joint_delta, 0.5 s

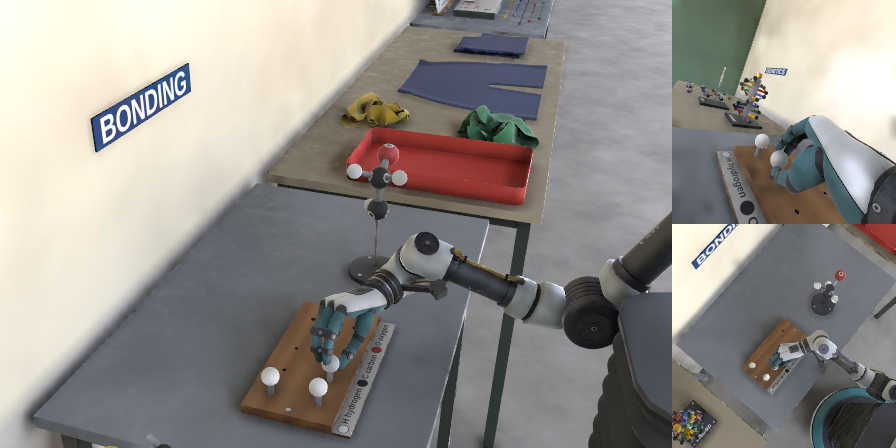R joints 28 -1 86 64 -63 -43, 604 -19 59, 23 65 -72, 62 47 63, 22, tips 15 27 124, 24 64 126, 7 65 125, -10 40 61, -21 39 55. Torso joints 307. Base. Camera 431 910 823, 16 -86 -48, -98 -19 2

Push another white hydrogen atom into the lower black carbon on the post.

R499510561471475549485t501512497i499493498m500495498r499501496l500501498
